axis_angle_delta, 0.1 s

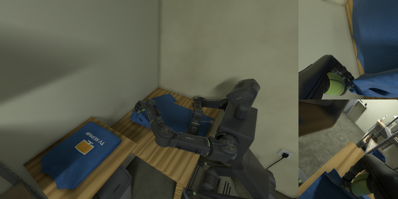R 222 98 853, 0 10 -100, -19 98 9, 0, tips 15 36 125, 21 50 126, 6 52 127, -13 47 121, -27 49 109. L 694 122 951, 54 33 -77, -47 88 4, 0, tips 14 -40 125, 21 -51 126, 3 -49 126, -12 -47 122, -28 -49 109. Base. Camera 107 793 1745, 46 -65 -60, -83 -56 -2

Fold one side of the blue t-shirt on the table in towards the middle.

right position: 0.0 -1.0 0.3; rotation: 0.84 -0.05 0.54 0.2; thumb: 0.4 3.4 -1.5; index: -0.2 -2.0 -0.9; middle: -0.1 -1.1 -0.6; ring: 0.0 0.1 0.0; little: 0.0 0.0 0.0
left position: 0.0 -3.4 1.4; rotation: 0.73 -0.11 -0.68 1.5; gripper: 0.0; thumb: 0.4 -3.1 -1.5; index: -0.1 1.9 -0.9; middle: 0.2 1.0 -0.5; ring: 0.0 -0.1 0.0; little: 0.0 0.0 0.0
base: 0.0 0.0 0.0
